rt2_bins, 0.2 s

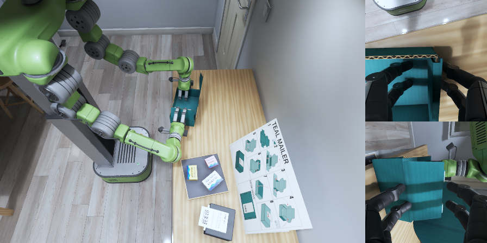R 502 -118 953, 21 94 -27, 6 26 96, 70, tips 18 -43 146, 18 43 147, -18 43 146, -18 -36 146. L 529 89 869, 2 4 -100, 25 97 4, 44, tips 18 30 147, 18 -30 147, -18 -31 147, -18 30 147. Base. Camera 495 -696 1867, 1 51 -86, 100 -3 -1

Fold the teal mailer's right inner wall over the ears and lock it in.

0 128 128 125 126 128 128 113 128 128 128 128 128 128 128 128 128 128 126 127 128 128 128 128 128 128 128 128 128 128 128 128 128 128 128 127 128 128 128 128 128 128
